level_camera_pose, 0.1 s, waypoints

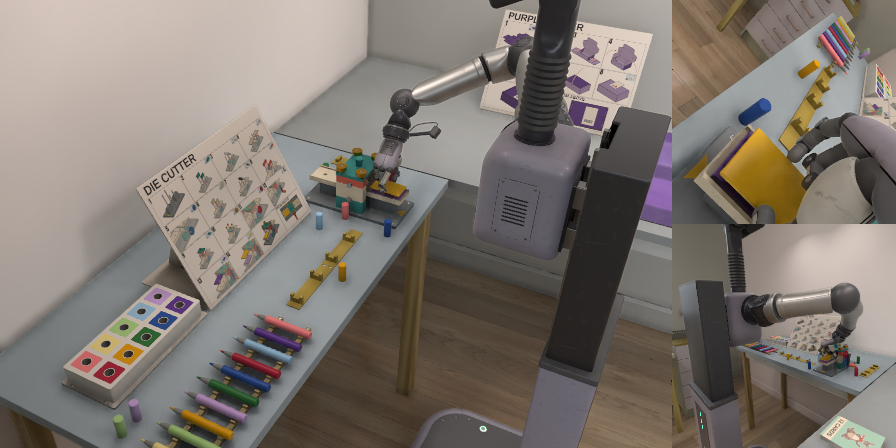R 129 935 1431, 0 100 0, -47 0 -88, 27, tips 14 13 91, 13 67 91, 5 38 53, -8 36 47. Base. Camera 1007, 0 59 81, 100 0 0
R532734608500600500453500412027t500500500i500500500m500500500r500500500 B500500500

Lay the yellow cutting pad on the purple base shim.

R532735608500600500453500412012t501505499i501493498m500500501
